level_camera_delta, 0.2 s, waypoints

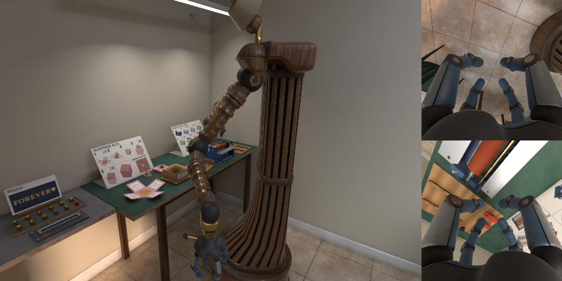R 75 648 2269, 0 100 -1, -77 1 63, 51, tips 0 -36 178, 35 0 178, 0 35 179, -35 0 178. L -1 829 813, 0 100 0, -45 0 90, 59, tips 0 40 179, 39 0 179, 0 -39 179, -39 0 179. Base. Camera 826, 0 30 95, 100 0 0

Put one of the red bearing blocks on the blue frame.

R498500529501483501501t500500500i501500500m500501500r499500500 L500500500500500500501t500500500i501500500m500500500r500500500 B500500500
